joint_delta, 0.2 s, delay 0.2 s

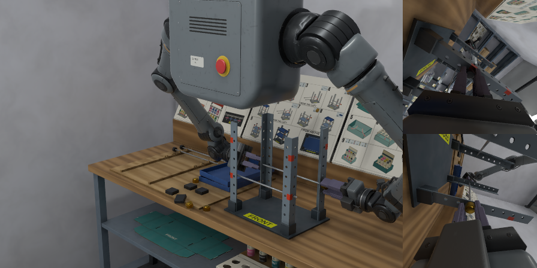R joints 31 35 -80 73 -17 53 -93, 371 -14 127, -5 100 0, -45 -2 89, 24. L joints 31 54 -83 64 -16 79 -43, 362 268 127, 3 -100 0, 44 1 90, 19. Torso joints 634. Base. Camera -888 -966 754, 60 75 -28, 78 -63 -1

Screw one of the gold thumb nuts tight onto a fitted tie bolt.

R458486596490377479814494 L507506444510686497248481 B500500500
